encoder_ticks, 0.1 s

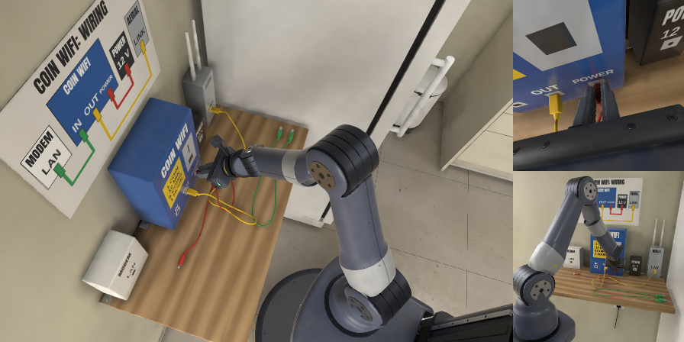R joints 17 40 98 90 23 67, 613 -77 59, 71 19 -68, 26 -96 0, 11. Torso joints 524. Camera 232 288 988, 23 -43 -87, -84 -54 4
2240,2497,3163,3072,2308,2806,11,524

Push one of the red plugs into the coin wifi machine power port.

2234,2507,3147,3071,2307,2813,6,524
